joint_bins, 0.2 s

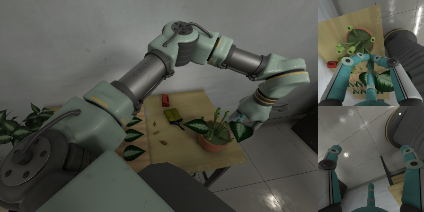R joints 83 98 -95 137 -128 97 110, 252 -432 200, 0 0 -100, 17 99 0, 142, tips 0 -82 147, 71 41 147, -71 41 147. L joints 102 10 -104 86 -112 99 -69, 517 10 270, 4 8 -100, -38 -92 -8, 4, tips 0 7 146, 10 -7 145, -10 -6 146. Torso joints 393. Base. Head 40 46. Camera 87 48 698, 53 45 -72, 64 -77 0

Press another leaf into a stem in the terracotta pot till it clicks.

128 128 128 128 128 128 128 255 128 128 128 128 128 128 128 128 128 121 121 124 119 125 122 127 0 128 128 128 128 129 128 128 129 128 128 128 128 128 128 128
